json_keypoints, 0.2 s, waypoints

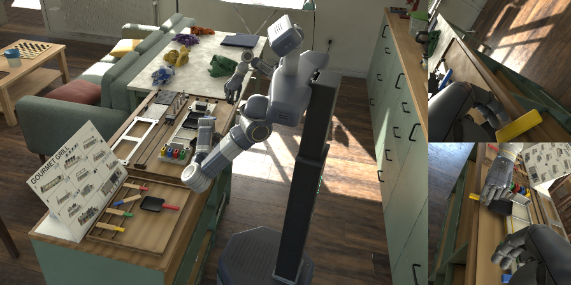R 364 -313 161, 0 0 -100, 26 97 0, 31, tips 14 24 124, 23 69 126, 6 70 125, -10 40 66, -21 39 59. L 366 -28 35, 22 1 -97, 5 100 2, 29, tips 15 -24 124, 24 -68 125, 6 -68 126, -10 -40 66, -22 -39 59. Base. Camera -255 1375 1154, 32 -75 -58, -91 -41 3
{"right": {"points": [364.8, -312.8, 280.5, 357.6, -337.1, 160.6, 370.9, -288.2, 160.5], "thumb": [14.4, 23.9, 124.4], "index": [23.2, 69.5, 125.8], "middle": [6.0, 69.6, 125.3], "ring": [-9.7, 40.3, 65.8], "little": [-21.2, 38.6, 59.2]}, "left": {"points": [339.4, -29.4, 151.5, 367.4, -3.4, 35.1, 364.8, -52.7, 34.0], "thumb": [15.1, -23.8, 124.1], "index": [24.1, -68.2, 125.3], "middle": [6.1, -68.3, 125.5], "ring": [-9.8, -40.4, 65.8], "little": [-21.5, -39.2, 59.1]}, "base": [0.0, 0.0, 0.000]}

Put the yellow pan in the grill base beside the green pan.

{"right": {"points": [364.6, -312.8, 280.5, 357.5, -337.4, 160.6, 370.8, -288.2, 160.5], "thumb": [14.5, 23.7, 124.4], "index": [23.2, 70.3, 125.8], "middle": [6.0, 69.7, 125.3], "ring": [-9.7, 40.3, 66.0], "little": [-21.0, 38.6, 59.2]}, "left": {"points": [340.2, -28.8, 142.6, 367.4, -5.9, 25.9, 364.8, -50.0, 25.0], "thumb": [15.1, -25.8, 124.1], "index": [23.2, -67.3, 125.3], "middle": [6.1, -66.8, 125.0], "ring": [-9.7, -40.4, 65.9], "little": [-21.3, -39.2, 59.1]}, "base": [-0.2, 0.0, 0.000]}
